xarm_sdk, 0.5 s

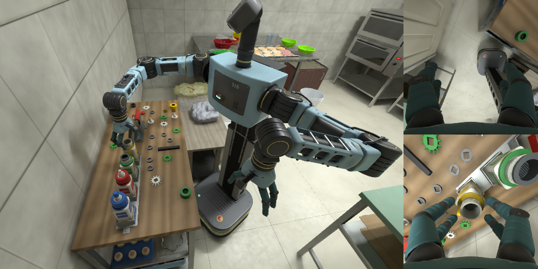R 524 -232 1007, 1 0 -100, 94 34 1, 52, tips 19 -34 130, 19 34 131, -19 34 131, -19 -34 131. L 362 341 1140, 0 0 -100, 0 -100 0, 112, tips 19 66 131, 19 -66 131, -19 -66 131, -19 66 131. Base. Camera 685 458 1628, -51 -55 -66, -76 65 5
right.set_servo_cartesian([523.8, -231.8, 1007.4, 179.6, -0.1, 109.8])
right.set_gripper_position(398)
right.move_thumb(19.0, -34.4, 130.5)
right.move_index(18.6, 34.1, 131.2)
right.move_middle(-18.6, 34.1, 131.0)
right.move_ring(-18.6, -34.0, 130.8)
left.set_servo_cartesian([362.0, 340.8, 1139.6, -180.0, 0.1, 0.0])
left.set_gripper_position(850)
left.move_thumb(18.6, 66.1, 131.0)
left.move_index(18.6, -66.1, 131.0)
left.move_middle(-18.6, -66.1, 131.0)
left.move_ring(-18.6, 66.1, 131.0)
base.move(0.0, 0.0, 0.0)

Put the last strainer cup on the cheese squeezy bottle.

right.set_servo_cartesian([497.9, -272.9, 1082.2, 179.8, 0.0, 117.7])
right.set_gripper_position(396)
right.move_thumb(19.0, -33.9, 130.5)
right.move_index(18.6, 34.2, 131.2)
right.move_middle(-18.6, 34.4, 131.0)
right.move_ring(-18.6, -34.5, 130.8)
left.set_servo_cartesian([361.8, 341.1, 1139.7, -180.0, 0.1, 0.0])
base.move(0.0, 0.2, 0.0)
